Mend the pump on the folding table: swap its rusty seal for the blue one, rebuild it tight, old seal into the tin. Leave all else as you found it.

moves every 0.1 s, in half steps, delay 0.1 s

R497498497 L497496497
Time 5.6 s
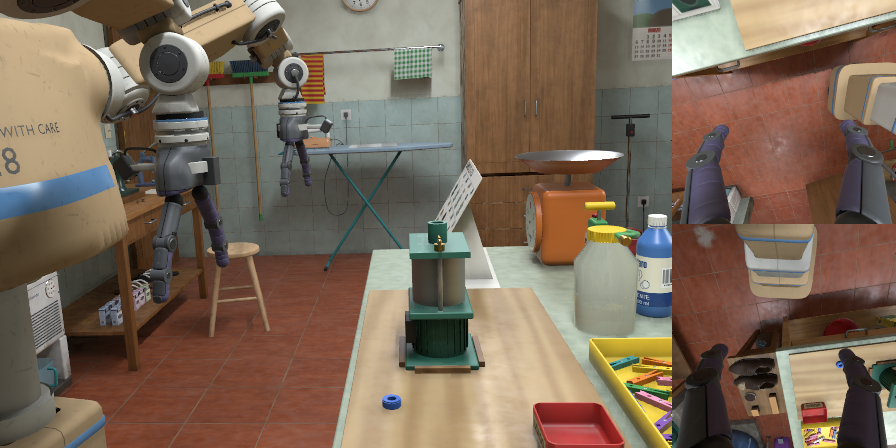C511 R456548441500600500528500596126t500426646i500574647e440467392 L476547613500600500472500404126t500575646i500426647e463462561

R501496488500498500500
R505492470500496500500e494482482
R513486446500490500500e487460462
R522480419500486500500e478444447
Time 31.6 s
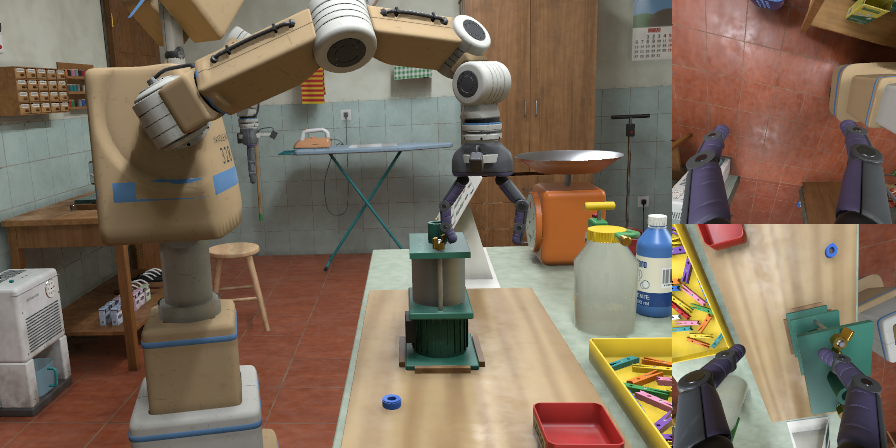C511 R554557513500600500406500535084t500446646i500547647e501476499 L432559767500600500516500401126t500575646i500426647e437467712

R469498499i500506500e489488477
R468500488i500507500e486486474
R472500479i500509499
R478500474i500509499
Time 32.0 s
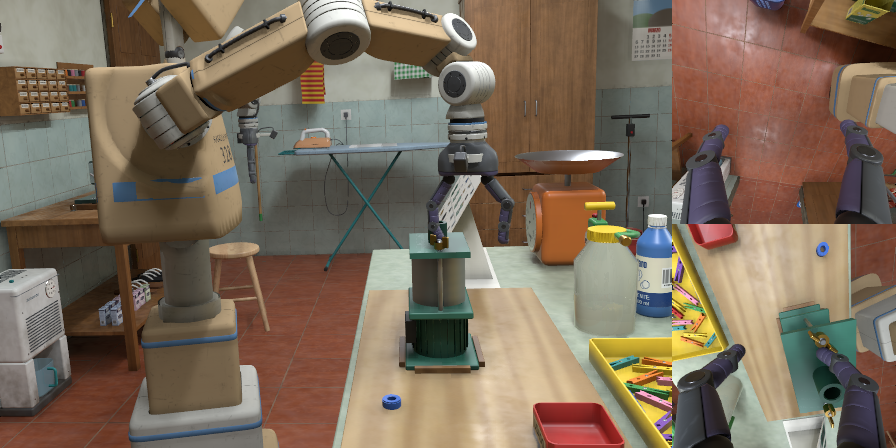C511 R548557514500600500406500535086t500446646i500549648e498474493 L432559767500600500516500401126t500575646i500426647e437467712

R487498476i500507499
R493498486i500505499
Ri500502499
hold
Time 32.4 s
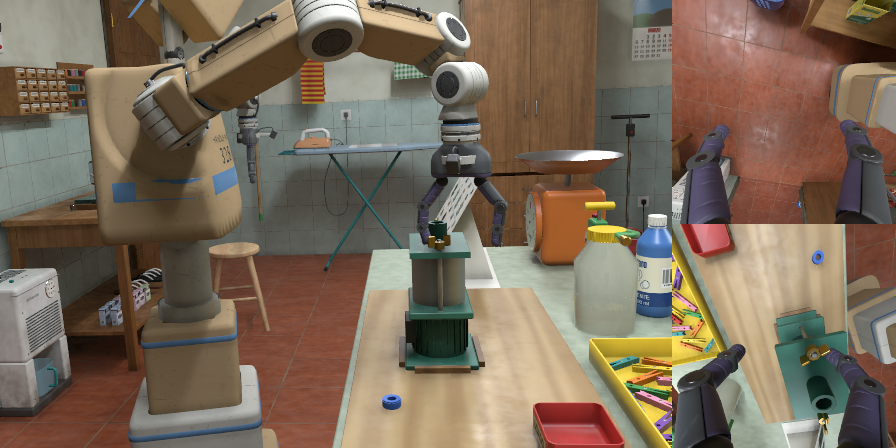C511 R546557510500600500407500536094t500446646i500557646e497474490 L432559766500600500516500401126t500575646i500426647e437467712

R499498496i500498500
R500498484i500497500
R503498472i500496500
R510498469i500495501
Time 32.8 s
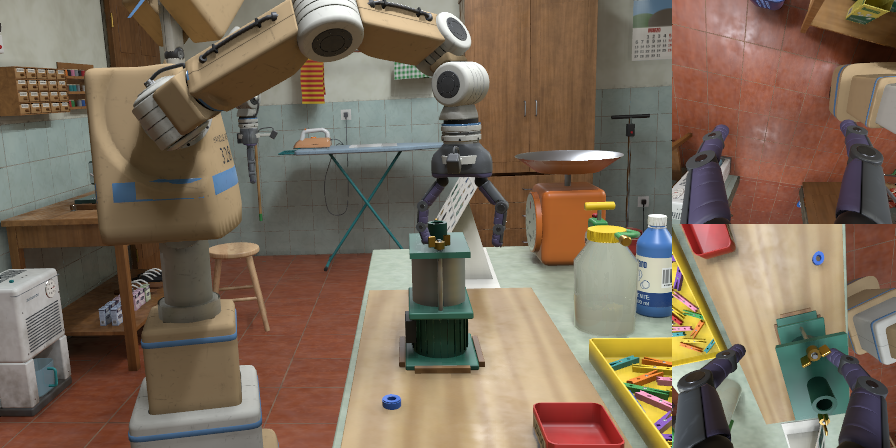C511 R547557508500600500407500536094t500446646i500557646e496474489 L432559767500600500516500401126t500575646i500426647e437467712

R519498474i500495501
R525498483i500494501
R528498495i500493501
R527498509i500492501
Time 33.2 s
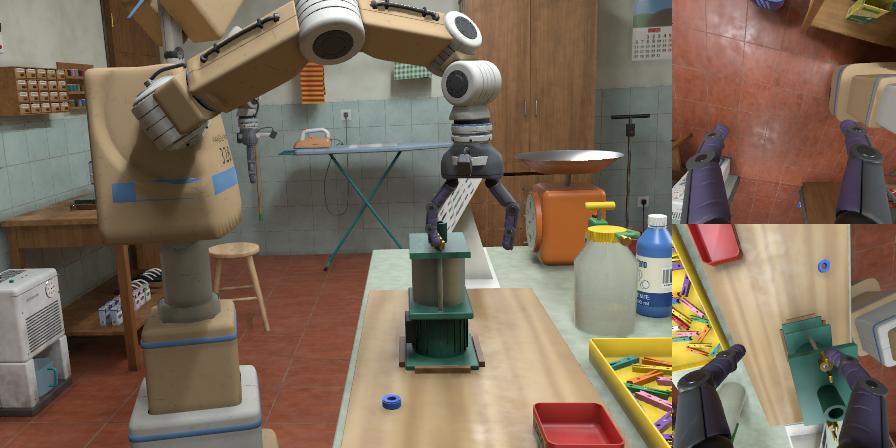C511 R552557505500600501406499535094t500446646i500557646e499475494 L432559766500600500516500401126t500575646i500426647e437467712

R522498518i500491501
R515498524
R504498528i500494500
R493498529
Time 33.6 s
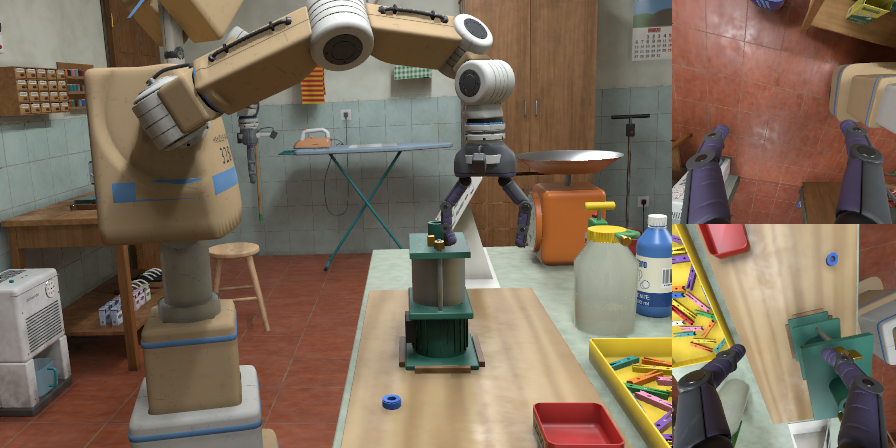C511 R555557509500600500406500535087t500446646i500550647e501477500 L432559766500600500516500401126t500575646i500426647e437467712

R485498527i500499500
R476498521i500502500
R470498511i500505500
R467498500i500507500
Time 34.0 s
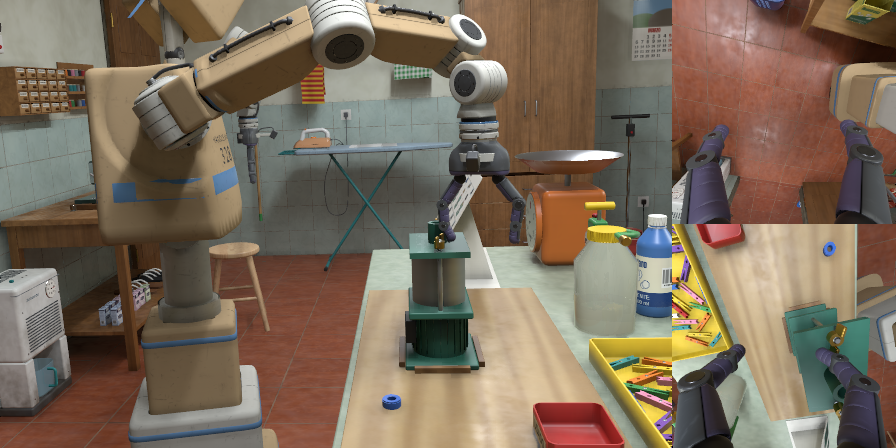C511 R553557514500600500406500535083t500446646i500545647e500475498 L432559767500600500516500401126t500575646i500426647e437467712

R467498490i500509500
R472498481i500510500
R479500470i500510499
R490500465
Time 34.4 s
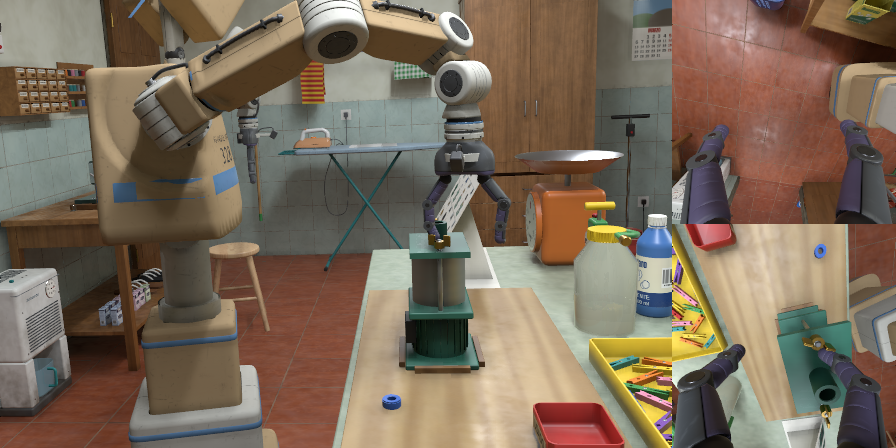C511 R547556513500600500407500536089t500446646i500551647e497474491 L432559767500600500516500401126t500575646i500426647e437467712

R499498463i500505499
R510498467i500501500
R519498474i500498500
R525498483i500495501
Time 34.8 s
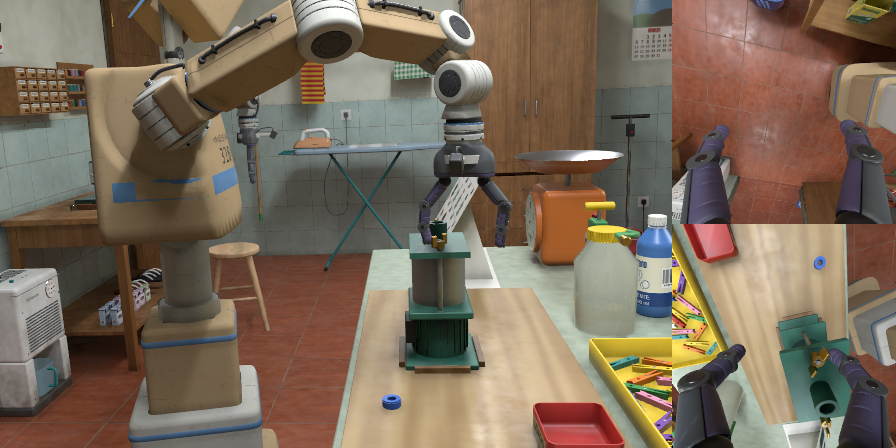C511 R548557506500600501407500536097t500446646i500560646e497475490 L432559766500600500516500401126t500575646i500426647e437467712

R526498494i500493501
R526498504i500493501
R521498515
R513498524
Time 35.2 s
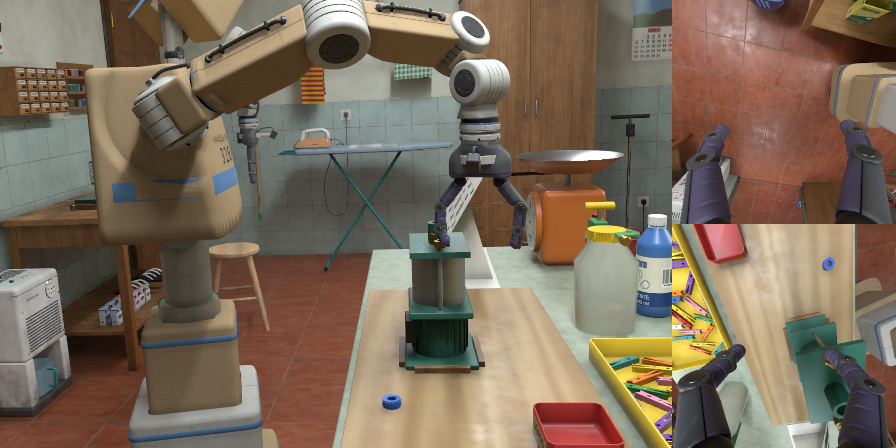C511 R554556506500600501406500535091t500446646i500554647e500477497 L432559766500600500516500401126t500575646i500426647e437467712

R504498528
R493498527
R488498524
R493490513
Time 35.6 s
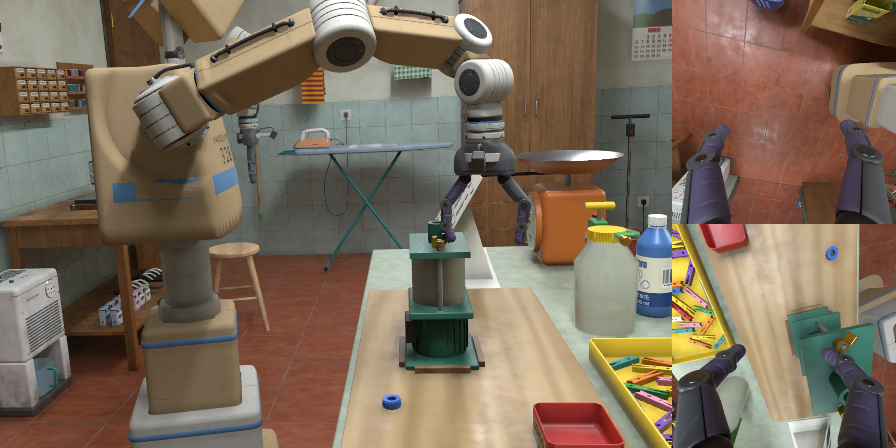C511 R555557512500600500406500535090t500446646i500553647e501477500 L432559767500600500516500401126t500575646i500426647e437467712

R500484500
R503486495
hold
hold
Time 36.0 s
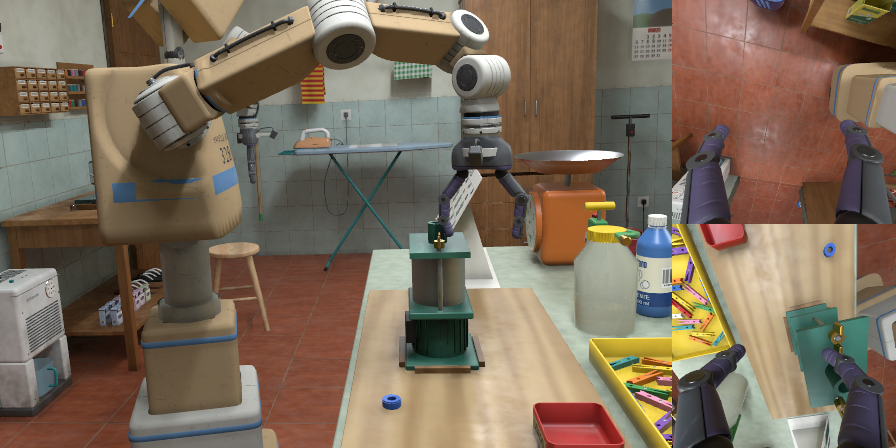C511 R555554513500600500406500535090t500446646i500553647e501476502 L432559766500600500516500401126t500575646i500426647e437467712

hold
R497484497
R492470498500502500500t500503500i500494500
R473464500500510500500t500509500i500488500
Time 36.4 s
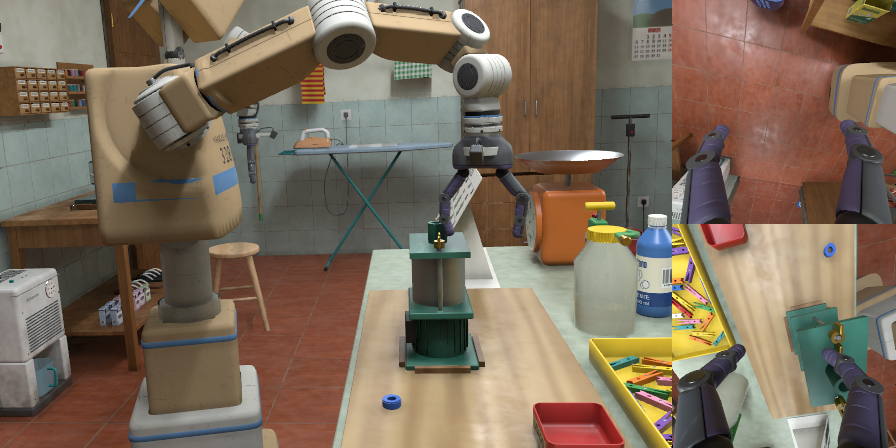C511 R555553513500600500406500535090t500446646i500553647e501475502 L432559766500600500516500401126t500575646i500426647e437467712

R452468503500520500500t500509500i500488500
R434484502500528500500t500508500i500488500e469472441
R427500505500530500500t500506500i500488500e469480441
R439508504501524502500t500505500i500488500e478492455
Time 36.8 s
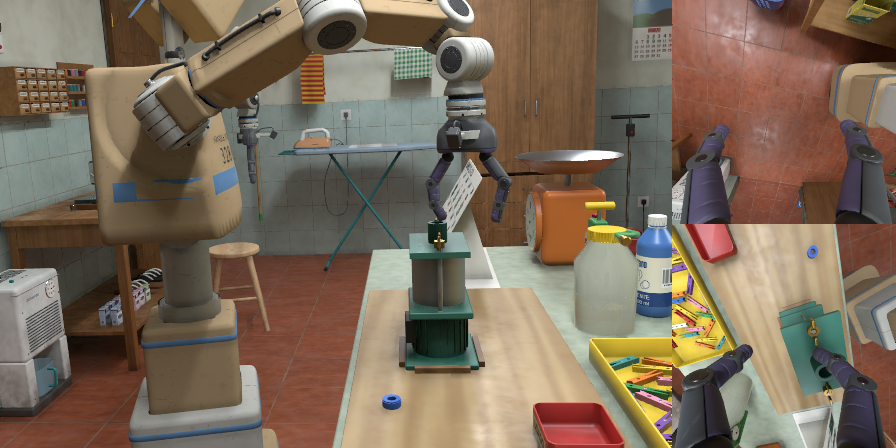C511 R545548513501600500413501549065t500457646i500539647e494469491 L432559766500600500516500401126t500575646i500426647e437467712

R458506502501518502500t500507500i500488500e487496476
R475502500t500511500i500488500
Rt500512500i500494500
Rt500512500i500495500
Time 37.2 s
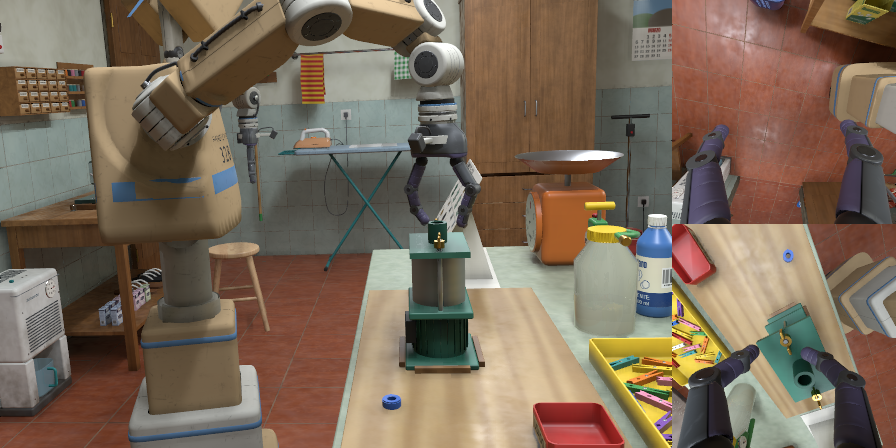C511 R538549514500600500419500558040t500467646i500524647e492468486 L432559767500600500516500401126t500575646i500426647e437467712

Rt500502499i500495499
Rt500505498i500489497
R499500498500498500500t500503499i500497499
R499506498500488500500t500509498i500492497
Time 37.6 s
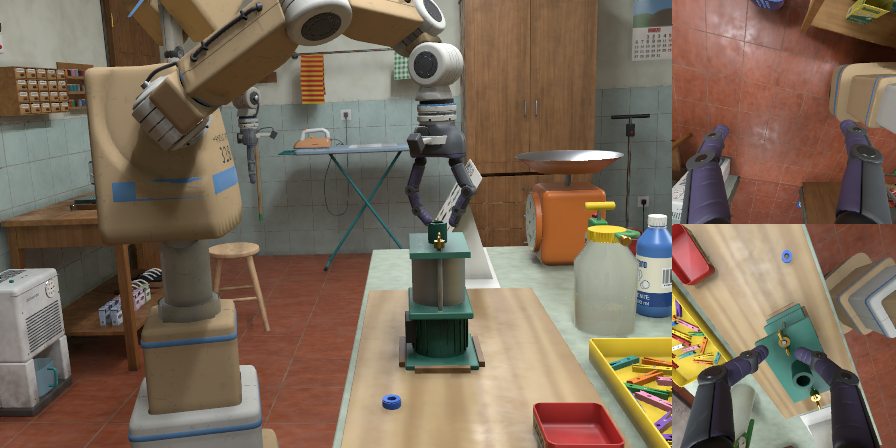C511 R538549514500600500418500558024t500475645i500516645e492468487 L432559766500600500516500401126t500575646i500426647e437467712

R496514499500476500500t500499501i500503501
R496524499500474500500t500500501i500506502
R497530497500480500500i500507502
R497532495
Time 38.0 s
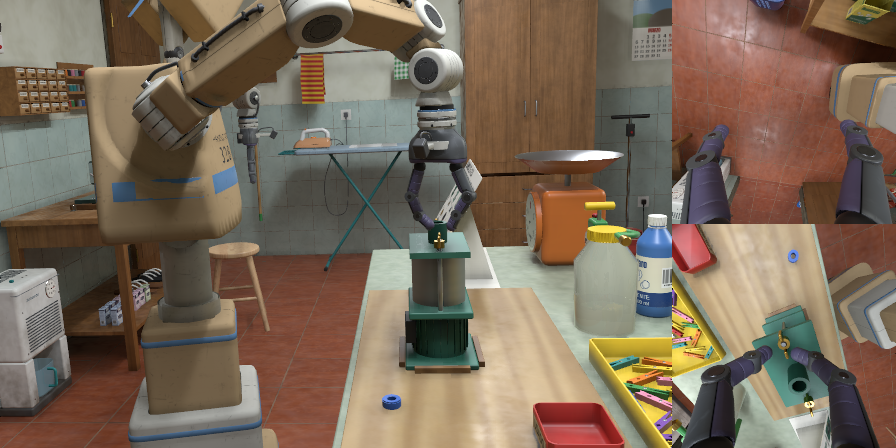C511 R538553515500600500411500545024t500478646i500519646e493470486 L432559766500600500516500401126t500575646i500426647e437467712

R499526498t500504500i500496500
R499516498
R499504498500498498500t500504500
R497500497500492500500t500504500i500496500
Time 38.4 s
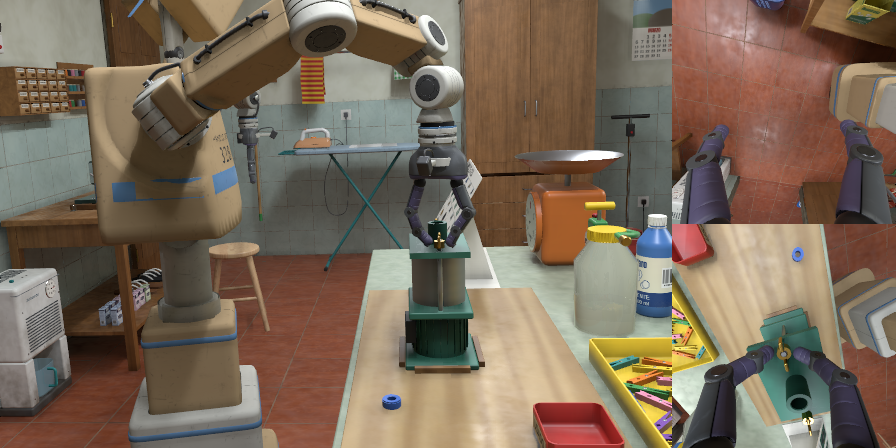C511 R538558514500600500410500543019t500482646i500517646e494472486 L432559766500600500516500401126t500575646i500426647e437467712

R496498499502482500500t500504500i500496500
R499498498502446500500t500504500i500496500
R499498498500408500500t500501499i500497499
R499496498500386500500t500506497i500490495
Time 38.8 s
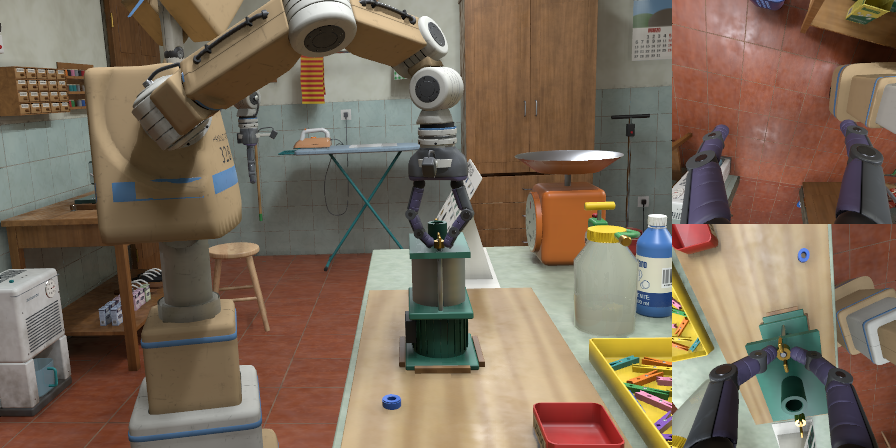C511 R538558514499600501402499518013t500485646i500515647e494471486 L432559766500600500516500401126t500575646i500426647e437467712

R496496499500390500500t500511495i500482492e501498504
R497494497500422498500t500513494i500481491
R499492498500458498500t500513495i500482492
R499494498500484500500e503504503
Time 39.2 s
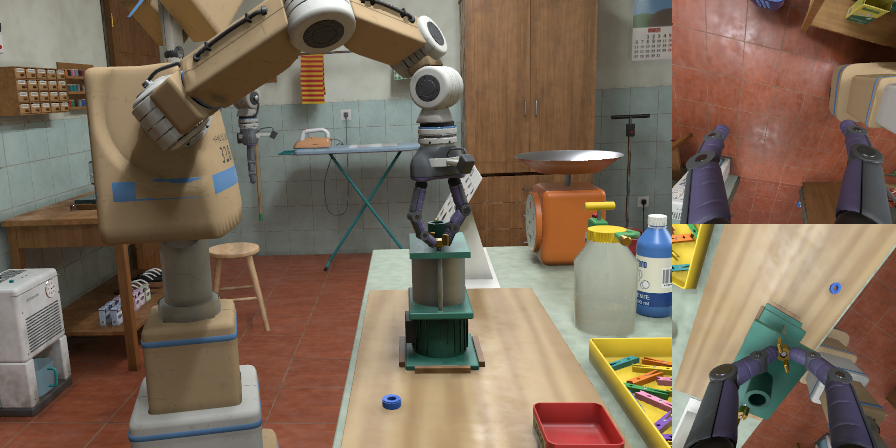C511 R538558514500600500411500455010t500486645i500513646e493470486 L432559766500600500516500401126t500575646i500426647e437467712

hold
hold
hold
R497494497t500511496i500484493
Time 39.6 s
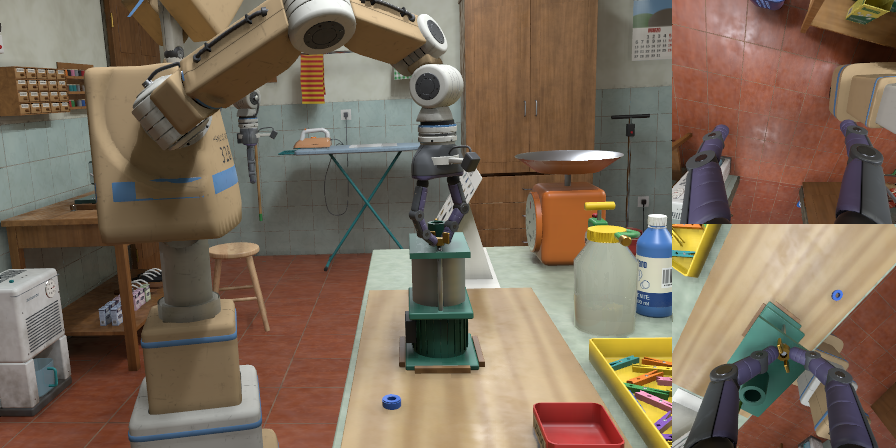C511 R538557514500600500413500451010t500486645i500513646e494471486 L432559766500600500516500401126t500575646i500426647e437467712

R497490497t500510496i500485494
R497476497t500509497i500487495
R496466493500502500500
R490476467500512500500t500508497i500488495
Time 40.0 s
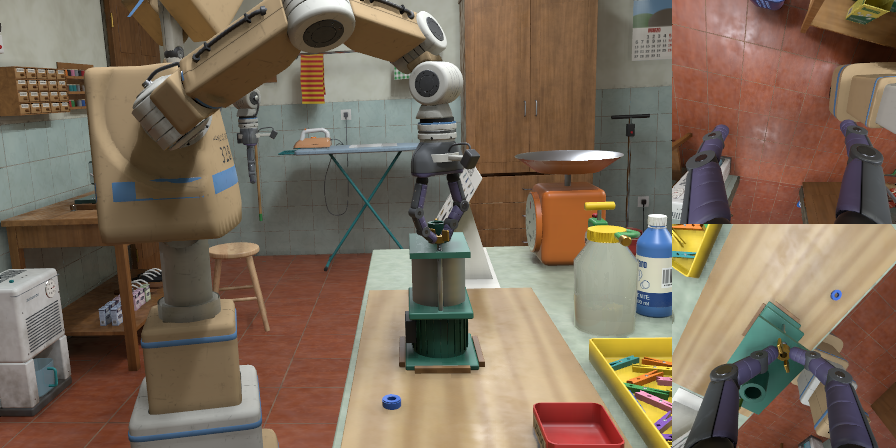C511 R538554514500600500413500451011t500486645i500513646e493469486 L432559766500600500516500401126t500575646i500426647e437467712

R482504440500522500500
R479550435500524500500
R482586448500520500500i500489496
R487604462500516500500
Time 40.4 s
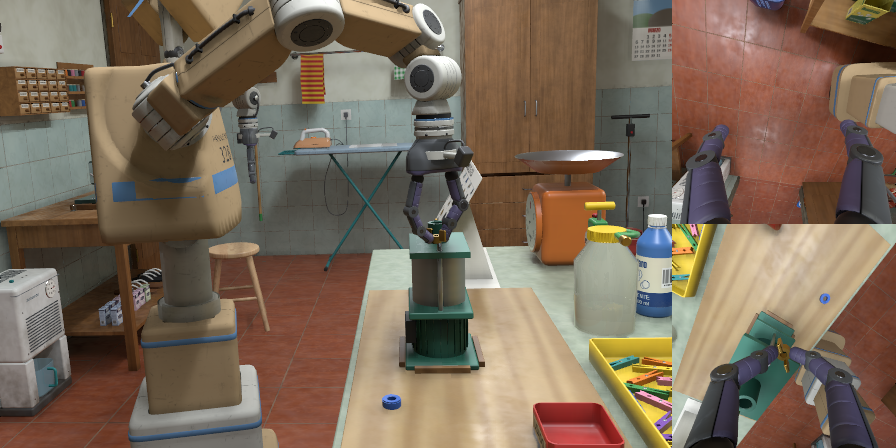C511 R535559504500600500407500464011t500486646i500513646e490475477 L431559766500600500516500401126t500575646i500426647e437467712

R489608469500512500500e511574472
R489610470500510498500t500507497e509586471
R489610470500510498500e506588475
R491606477500508498500e507576487
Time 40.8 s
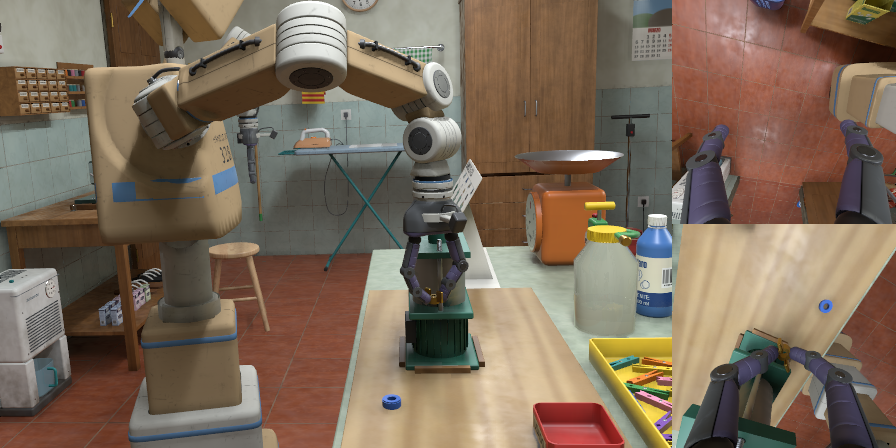C511 R533582498499600500404499472011t500486646i500513646e492491471 L432559767500600500516500401126t500575646i500426647e437467712

R495604486
R497592495500502498500
R499572498
R498552500
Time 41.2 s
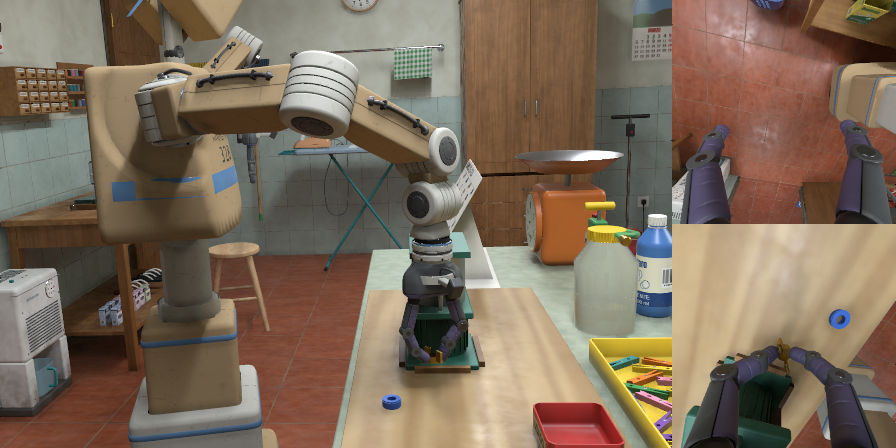C511 R532602495499600500403499475011t500486645i500513646e494503473 L432559766500600500516500401126t500575646i500426647e437467712

R498536500
R498518500
hold
hold
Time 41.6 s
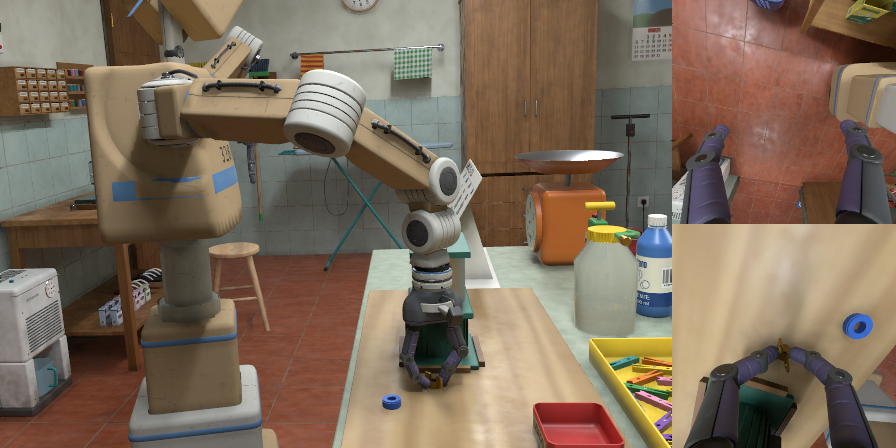C511 R532609495500600500403500475011t500486645i500513646e495506474 L432559766500600500516500401126t500575646i500426647e437467712

R499498498t500505498i500491497
R499496498t500502499i500497499
R499494498t500499500i500501500
R498490500t500497500i500503500
R498476500t500495500i500505500
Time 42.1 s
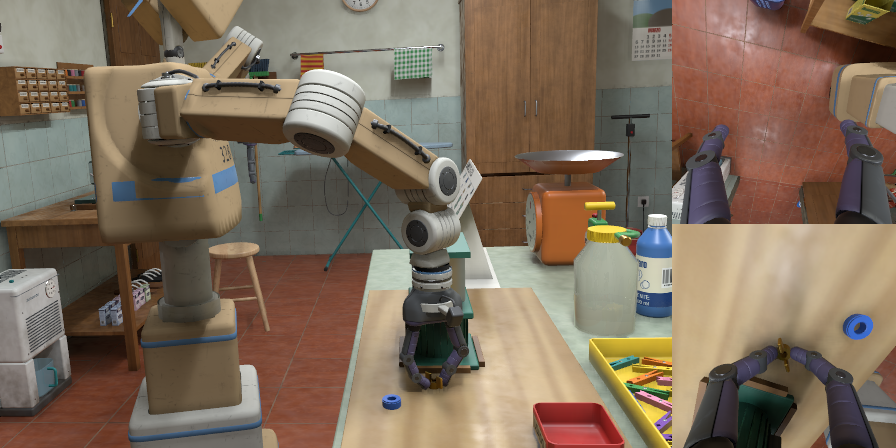C511 R532609495500600500403500475015t500484646i500515646e495505473 L432559766500600500516500401126t500575646i500426647e437467712

R498460500t500495500i500506500
R499436498
R499420498
R499406504500504500500i500501500
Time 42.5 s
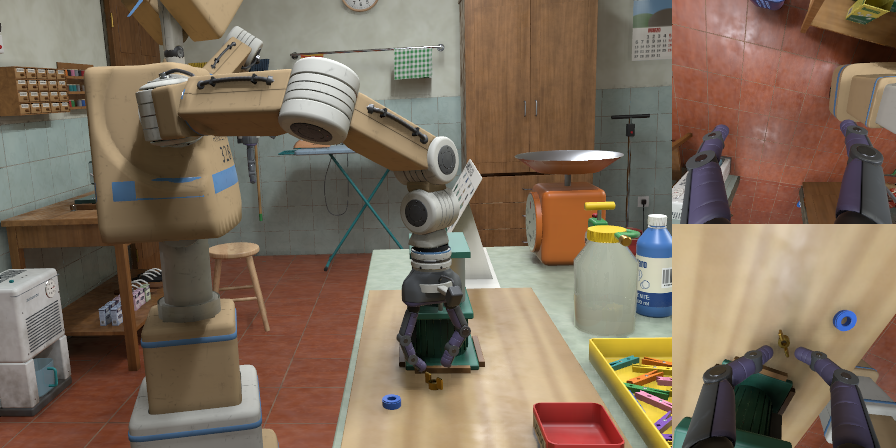C511 R532597495500600500403500475025t500479646i500521646e493499471 L432559766500600500516500401126t500575646i500426647e437467712

R501404513500508502500e495446503
R503398523500512502500
R505392530500514502500
R505388532500516502500e502434527
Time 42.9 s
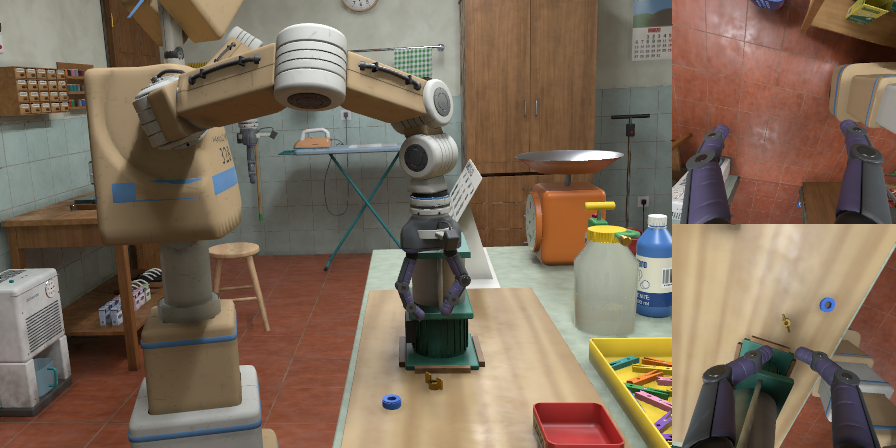C511 R533576500501600500401501483026t500479646i500521646e491488471 L432559766500600500516500401126t500575646i500426647e437467712

R504390534500518502500e501424537
R505394540500520502500e499418547
R505404547501524502500e501428554
R508428558502530500500e508446560
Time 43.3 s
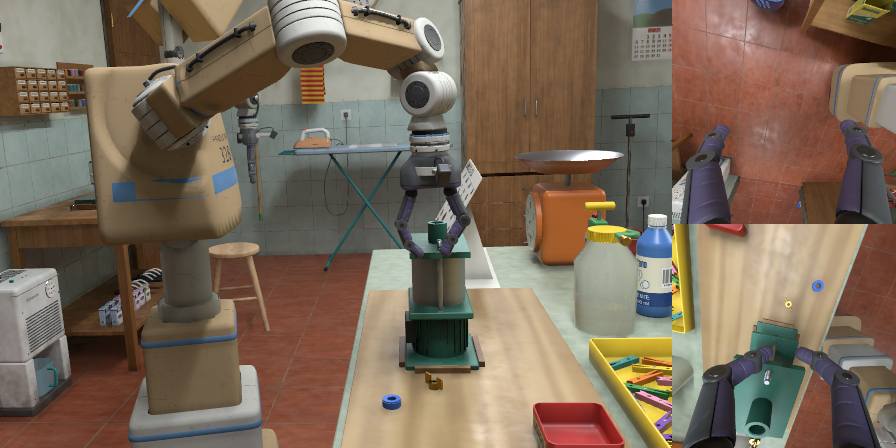C511 R534555508500600500400500497026t500479646i500521646e490473479 L432559766500600500516500401126t500575646i500426647e437467712

R512458569500536500500e517464566
R513478573500538500500e522480569
R512482577500540500500
R511490575502540500500
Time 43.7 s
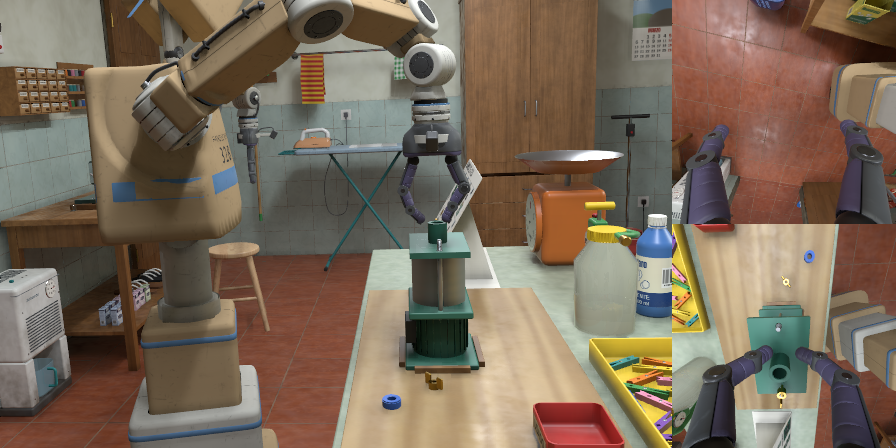C511 R537549523500600500403500523026t500479646i500521646e494467492 L432559767500600500516500401126t500575646i500426647e437467712

R510494577502540500500e522496571
R511500573502538500500e519498573
R511502573500538498500
R508506560500530498500
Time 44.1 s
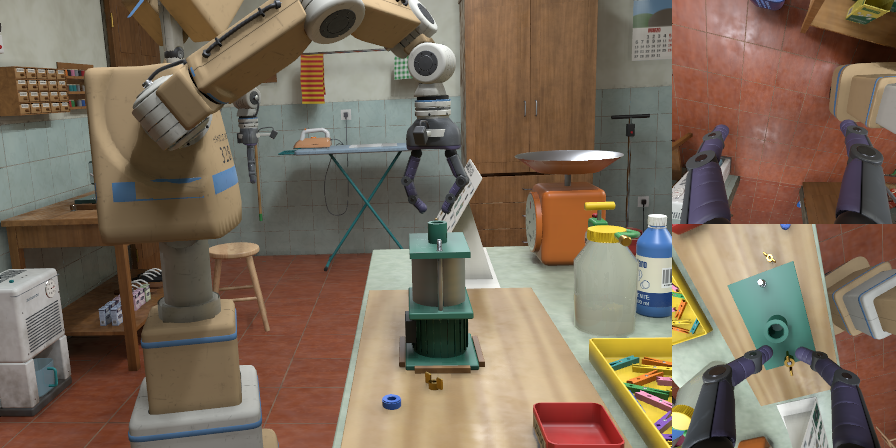C511 R540549541500600500415500552026t500479646i500521646e498467506 L432559767500600500516500401126t500575646i500426647e437467712

R506506541500522498500
R503504521502512500500
hold
hold
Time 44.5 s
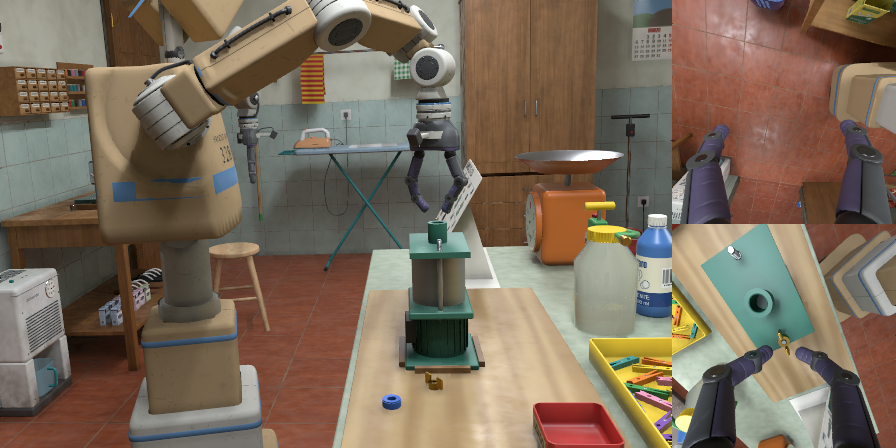C511 R541550546500600500419500558026t500479646i500521646e499469511 L432559766500600500516500401126t500575646i500426647e437467712

hold
hold
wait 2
R499496496
hold
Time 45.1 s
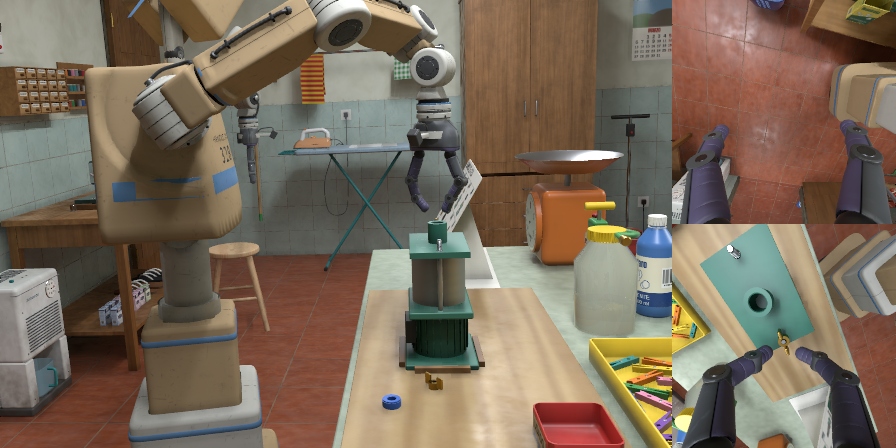C511 R541549546500600500419499558026t500479646i500521646e499469511 L432559767500600500516500401126t500575646i500426647e437467712

hold
hold
R497506497500488500500
R497516497500476500500
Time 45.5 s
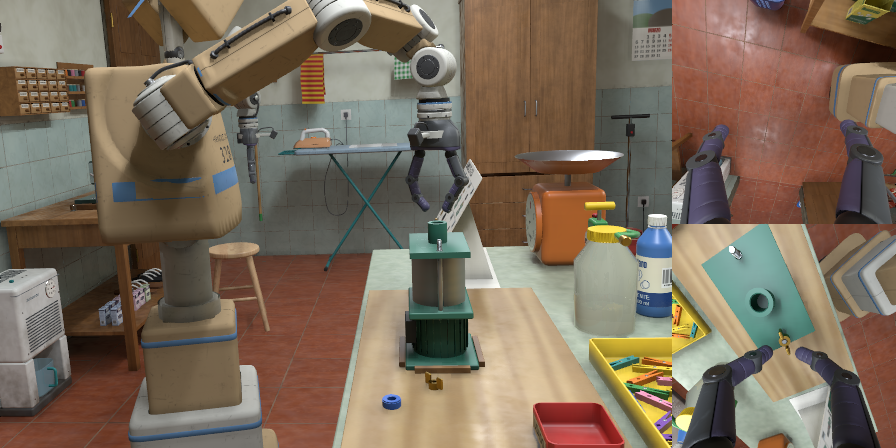C511 R541550545500600500417500556026t500479646i500521646e499469511 L432559767500600500516500401126t500575646i500426647e437467712

R497526497500478500500
R497530497500484498500
R497530497
R497524497t500504500i500495500
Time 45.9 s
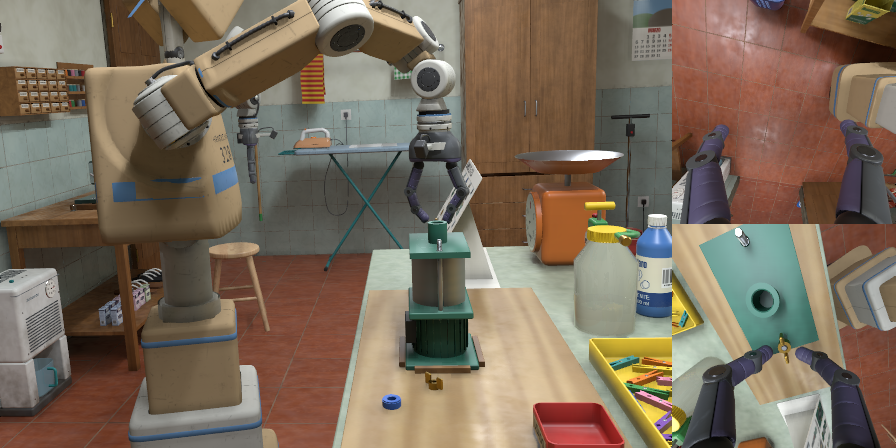C511 R541556545500600500411500545026t500479646i500521646e500472510 L432559766500600500516500401126t500575646i500426647e437467712

R497514497
R499504498500500500500t500504500i500495500
R499500498500494500500t500504500i500495500
R499498498500482500500i500495500
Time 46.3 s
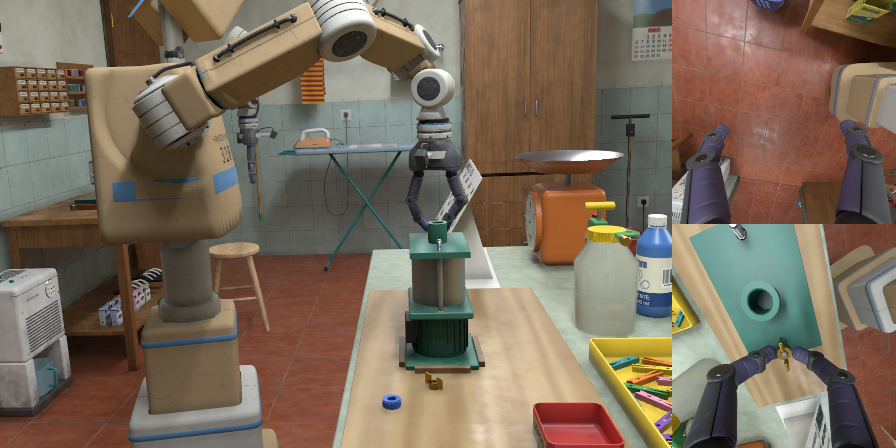C511 R541558545500600500410500544015t500484646i500516647e501473510 L432559767500600500516500401126t500575646i500426647e437467712

R497498497500446500500t500504500i500495500
R497496497500408500500t500502499i500495498
R497496497500388500500t500507497i500487494
R499496498500390500500t500512494i500480490e501500506
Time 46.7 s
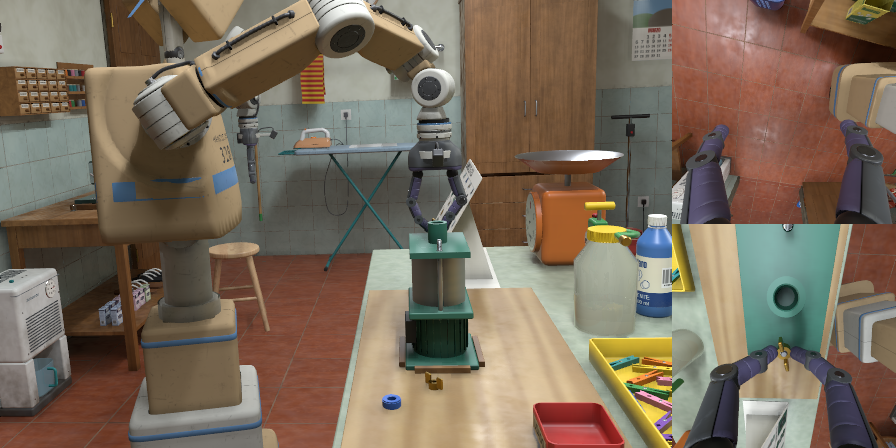C511 R541558545500600500401500489012t500485646i500513646e500471511 L432559766500600500516500401126t500575646i500426647e437467712

R499494498500424500500t500513494
R499492498500458500500t500513494i500481491
Rt500513495
hold
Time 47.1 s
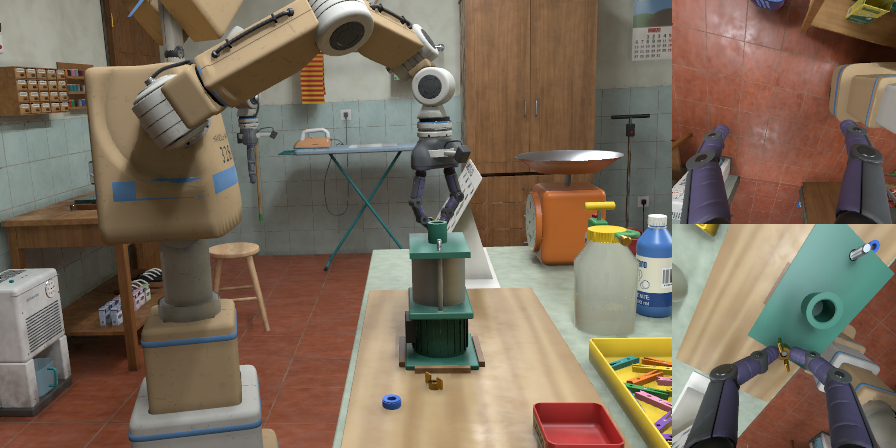C511 R541557545500600500411499454010t500486645i500513646e500470511 L432559766500600500516500401126t500575646i500426647e437467712

hold
R497494497t500512495i500482492
R497490497t500511496i500484493
R497478497t500510496i500485494
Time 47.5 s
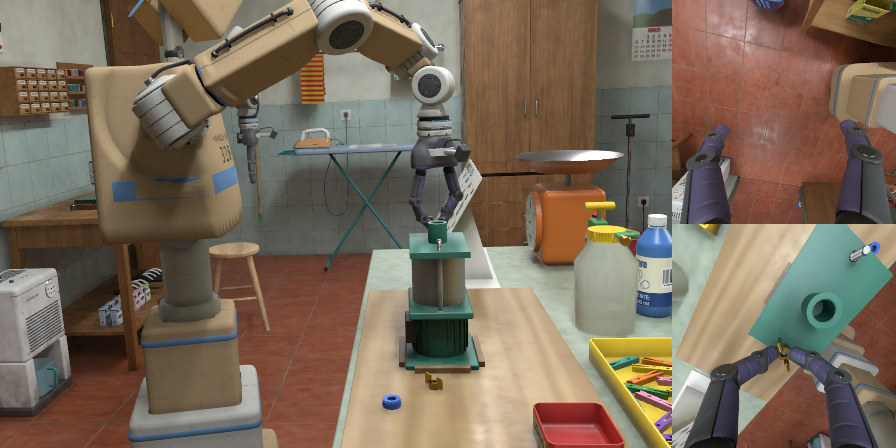C511 R541556545500600500411500454010t500486645i500513646e500470511 L432559766500600500516500401126t500575646i500426647e437467712

R497466495t500509496i500486494
R488462491502512500500i500487495
R477468484500524500500t500509497
R470482478500532500500t500508497
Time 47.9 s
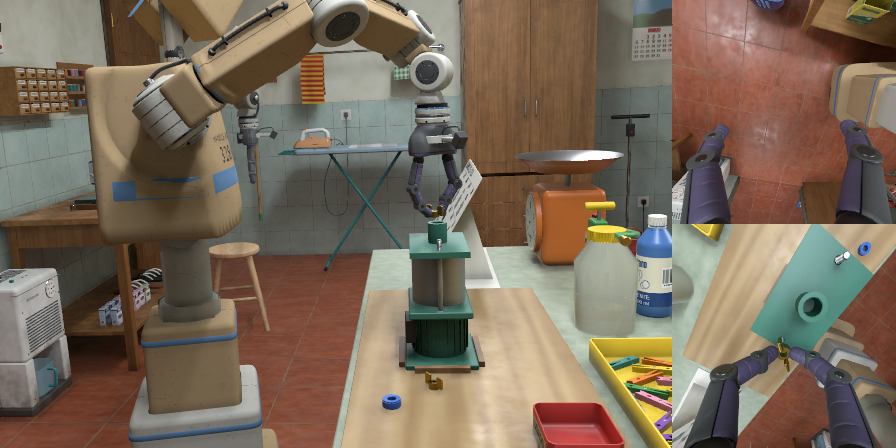C511 R539550544500600500408500461011t500486645i500513646e498467509 L432559767500600500516500401126t500575646i500426647e437467712

R466494477500536500500i500487495
R466504477500538500500
R466506477500538500500i500488495
R466506479500538500500
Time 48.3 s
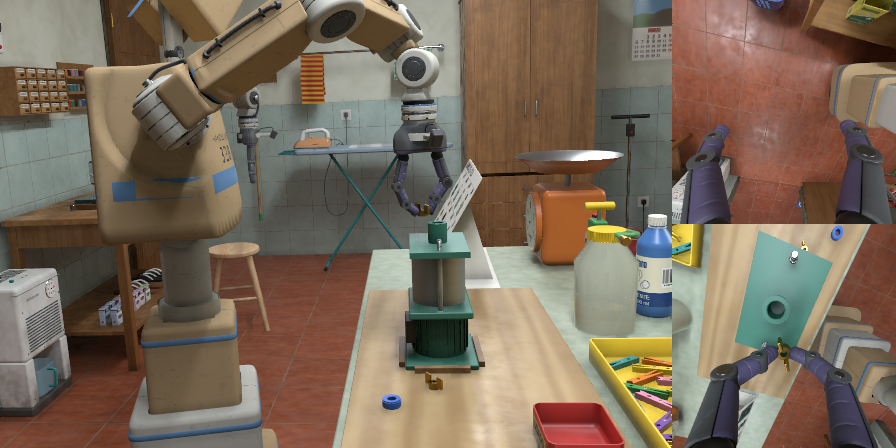C511 R533550540501600500401501486011t500486646i500513646e496467501 L432559766500600500516500401126t500575646i500426647e437467712

R464504477500538502500e491500471
R466508477500536502500e488494474
R466510477502536500500e490498475
R466514477502538500500
